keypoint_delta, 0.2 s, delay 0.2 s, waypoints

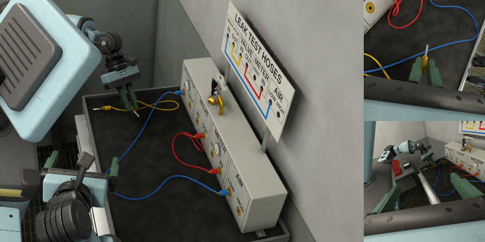R -131 729 663, 1 29 96, 100 5 -2, 110. L -70 994 1147, 39 75 -53, -82 1 -58, 14. Camera 1072, 6 67 74, 100 -9 0

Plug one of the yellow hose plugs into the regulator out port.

R500500500 L523502490563500554527500550
